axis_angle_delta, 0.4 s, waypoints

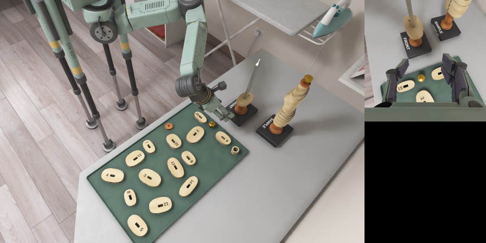R 764 172 136, 26 59 -76, 94 -35 4, 77. Base. Camera 1085 -377 937, -40 40 -83, 67 74 4

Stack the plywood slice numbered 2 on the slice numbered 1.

position: -1.7 -5.6 -1.5; rotation: 0.00 0.01 -1.00 31.1; gripper: 10.3
base: 0.0 0.0 0.0
